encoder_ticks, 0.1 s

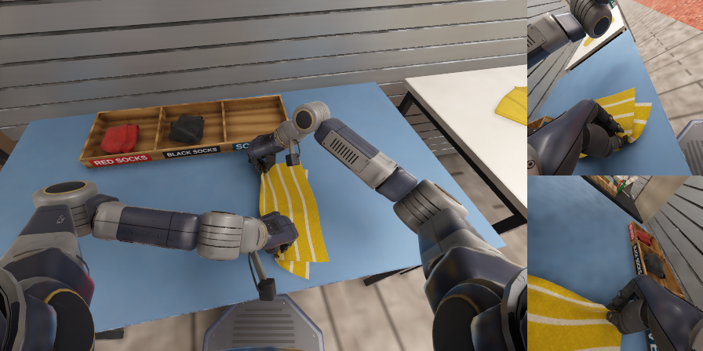R joints 23 57 -69 76 75 -69 -39, 511 6 827, 0 0 -100, 18 98 0, 0, tips 16 37 124, 21 49 125, 5 49 125, -12 48 122, -28 50 109. L joints 31 59 -109 126 29 -66 43, 274 -38 824, -1 0 -100, -50 87 0, 0, tips 15 -37 125, 22 -50 126, 4 -49 126, -13 -48 121, -28 -50 110. Torso joints 526. Base. Head 0 55. Camera 106 0 1377, 57 0 -82, 0 -100 0
2309,2695,1260,2911,2897,1264,1609,0,16,37,124,21,49,125,5,49,125,-12,48,122,-28,50,109,2402,2714,803,3484,2383,1297,2542,0,15,-37,125,22,-50,126,4,-49,126,-13,-48,121,-28,-50,110,526,0,0,2048,2048,2674

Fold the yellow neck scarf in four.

2309,2695,1260,2911,2897,1264,1609,9,16,31,124,21,64,125,4,63,125,-13,64,122,-28,66,109,2402,2714,803,3484,2383,1297,2541,9,15,-31,124,21,-64,126,3,-64,126,-13,-66,123,-29,-65,110,526,0,0,2048,2048,2674
